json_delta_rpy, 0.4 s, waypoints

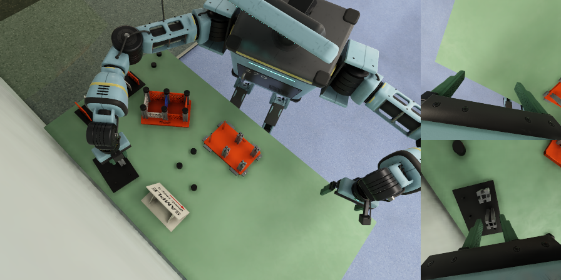R 618 -372 72, -1 0 -100, -89 46 1, 38. L 439 385 152, 0 0 -100, 0 -100 0, 110. Base. Camera 815 1 1028, -39 -10 -91, -42 90 8

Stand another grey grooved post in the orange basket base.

{"right": {"position": {"x": -0.9, "y": 0.0, "z": -11.7}, "rotation": {"roll": 0.0, "pitch": -0.1, "yaw": 0.0}}, "left": {"position": {"x": -0.1, "y": 0.2, "z": 0.0}}, "base": {"forward": 0.1, "left": 0.0, "turn_left": 0.0}}
